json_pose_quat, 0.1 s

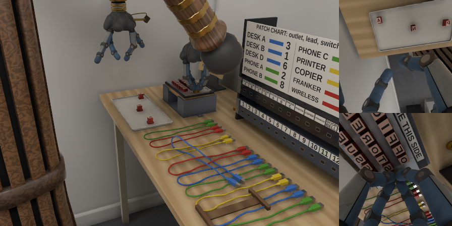R 627 5 119, 0 -4 -100, -7 -100 4, 7, tips 0 -13 177, 15 -1 178, 1 14 178, -15 1 178. L 452 263 224, 0 0 -100, 28 -96 0, 22, tips 0 21 179, 146 0 158, 0 -21 179, -146 0 157. Camera -273 -792 550, 62 66 -42, 73 -69 0
{"right": {"position": [0.627, 0.005, 0.119], "rotation": [0.021, 0.999, -0.036, -0.001], "gripper": 0.007, "thumb": [0.000, -0.013, 0.177], "index": [0.015, -0.001, 0.178], "middle": [0.001, 0.014, 0.178], "ring": [-0.015, 0.001, 0.178]}, "left": {"position": [0.452, 0.263, 0.224], "rotation": [0.001, 0.990, 0.142, 0.002], "gripper": 0.022, "thumb": [0.000, 0.021, 0.179], "index": [0.146, 0.000, 0.158], "middle": [0.000, -0.021, 0.179], "ring": [-0.146, 0.000, 0.157]}}

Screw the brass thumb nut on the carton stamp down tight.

{"right": {"position": [0.625, 0.005, 0.119], "rotation": [0.021, 1.000, -0.023, -0.001], "gripper": 0.012, "thumb": [0.000, -0.017, 0.178], "index": [0.016, 0.000, 0.178], "middle": [0.000, 0.016, 0.178], "ring": [-0.016, 0.000, 0.178]}, "left": {"position": [0.452, 0.263, 0.225], "thumb": [0.000, 0.020, 0.178], "index": [0.145, 0.000, 0.158], "ring": [-0.145, 0.000, 0.158]}}
